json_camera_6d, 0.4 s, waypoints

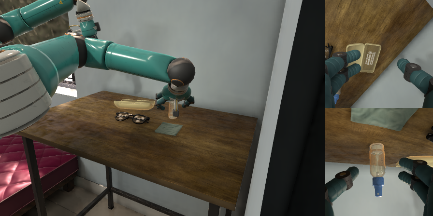R 40 -12 786, -4 34 94, -100 -2 -3, 59, tips 0 -39 146, 12 38 146, -12 38 146. L -261 -208 907, 18 84 51, -8 -51 86, 54, tips 0 37 145, 12 -35 146, -12 -35 146. Camera 323, 3 -94 -34
{"right": {"position": [0.040, -0.012, 0.786], "rotation": [-0.005, 0.939, -0.344, -0.999, -0.018, -0.033], "gripper": 0.059, "thumb": [0.000, -0.039, 0.146], "index": [0.012, 0.038, 0.146], "middle": [-0.012, 0.038, 0.146]}, "left": {"position": [-0.261, -0.208, 0.907], "rotation": [-0.981, 0.194, 0.022, -0.082, -0.508, 0.857], "gripper": 0.054, "thumb": [0.000, 0.037, 0.145], "index": [0.012, -0.035, 0.146], "middle": [-0.012, -0.035, 0.146]}}

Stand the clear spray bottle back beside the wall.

{"right": {"position": [0.043, -0.005, 0.823], "rotation": [-0.006, 0.939, -0.344, -0.999, -0.019, -0.034], "gripper": 0.046, "thumb": [0.000, -0.032, 0.145], "index": [0.012, 0.031, 0.146], "middle": [-0.012, 0.031, 0.146]}, "left": {"position": [-0.261, -0.207, 0.907], "rotation": [-0.980, 0.195, 0.023, -0.081, -0.507, 0.858], "gripper": 0.055, "thumb": [0.000, 0.037, 0.146], "index": [0.012, -0.035, 0.146], "middle": [-0.012, -0.036, 0.146]}}
